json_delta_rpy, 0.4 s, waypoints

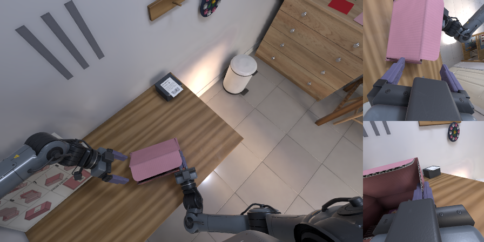R 350 -67 124, 99 -10 7, -10 -99 -4, 6. L 365 167 215, -37 -49 -79, -92 10 38, 94. Base. Camera 212 -21 926, 34 -14 -93, -38 -93 0

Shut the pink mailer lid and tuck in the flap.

{"right": {"position": {"x": 0.3, "y": -0.8, "z": -0.1}, "grip": 0.00}, "left": {"position": {"x": 6.3, "y": -85.9, "z": -6.5}, "rotation": {"roll": 28.4, "pitch": 1.9, "yaw": -8.8}}, "base": {"forward": -0.1, "left": 0.0, "turn_left": 0.0}}
